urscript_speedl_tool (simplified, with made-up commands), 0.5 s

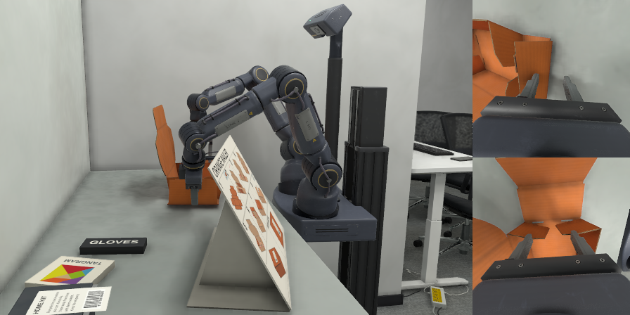R -146 325 1657, 0 100 -1, 100 0 4, 78. L -126 369 1304, -2 88 47, 3 47 -88, 50. Base. Camera 422, 0 19 98, 100 -1 0

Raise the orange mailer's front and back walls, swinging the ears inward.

right: speedl(in_tool([0.001, 0.001, 0.005, 0.01, 0.01, -0.01]), a=5)
right: rq_move(113)
left: speedl(in_tool([0.001, -0.152, 0.018, 0.42, 0.00, -0.01]), a=5)
left: rq_move(140)
set_base([0.000, 0.000, 0.000])
